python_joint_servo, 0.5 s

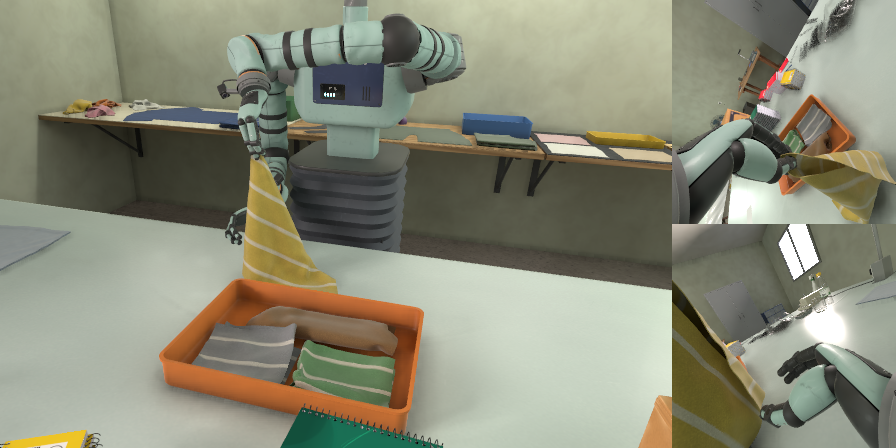R joints -16 6 -23 110 -49 -27 143, 418 -136 75, 75 59 -30, 62 -79 0, 40, tips 12 13 104, 18 66 105, 3 66 106. L joints 104 10 -81 78 108 -126 137, 476 -82 282, -5 27 -96, -98 -19 0, 0, tips 16 -41 102, 19 -47 106, 6 -39 103. Torso joints 282. Base. Camera 1253 263 470, -90 -22 -37, -25 97 3
right.servo_j([-0.273, 0.104, -0.401, 1.927, -0.858, -0.468, 2.495])
right.gripper.move(0.040)
right.move_thumb(0.012, 0.013, 0.104)
right.move_index(0.018, 0.066, 0.105)
right.move_middle(0.003, 0.066, 0.106)
left.servo_j([1.821, 0.182, -1.418, 1.363, 1.889, -2.206, 2.387])
left.gripper.move(0.000)
left.move_thumb(0.016, -0.041, 0.102)
left.move_index(0.019, -0.047, 0.106)
left.move_middle(0.006, -0.039, 0.103)
torso.move(0.282)
base.move(0.000, 0.000, 0.000)

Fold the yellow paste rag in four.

right.servo_j([-0.227, 0.061, -0.393, 1.864, -0.885, -0.459, 2.496])
left.move_thumb(0.018, -0.068, 0.084)
left.move_index(0.016, -0.022, 0.092)
left.move_middle(0.004, -0.033, 0.099)
